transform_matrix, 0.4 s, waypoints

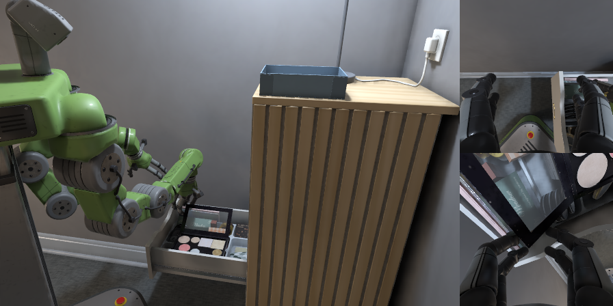R 465 167 138, -9 20 -98, -95 -30 2, 29, tips 18 -23 147, 18 22 147, -18 22 146, -18 -22 146. L 370 300 274, 40 38 -84, 68 -73 -1, 126, tips 18 74 147, 18 -74 147, -18 -74 147, -18 74 147. Camera -19 -894 894, 52 76 -40, 83 -56 1
right matrix: 0.291 -0.953 -0.086 0.465 -0.932 -0.302 0.202 0.167 -0.218 0.022 -0.976 0.138; gripper: 0.029; thumb: 0.018 -0.023 0.147; index: 0.018 0.022 0.147; middle: -0.018 0.022 0.146; ring: -0.018 -0.022 0.146
left matrix: 0.613 0.684 0.395 0.370 0.570 -0.729 0.378 0.300 0.547 -0.007 -0.837 0.274; gripper: 0.126; thumb: 0.018 0.074 0.147; index: 0.018 -0.074 0.147; middle: -0.018 -0.074 0.147; ring: -0.018 0.074 0.147

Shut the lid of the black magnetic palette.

right matrix: 0.560 -0.828 -0.037 0.437 -0.825 -0.561 0.070 0.133 -0.078 -0.008 -0.997 0.173; gripper: 0.028; thumb: 0.018 -0.021 0.147; middle: -0.018 0.022 0.147
left matrix: 0.613 0.684 0.395 0.371 0.569 -0.730 0.379 0.299 0.547 -0.007 -0.837 0.274
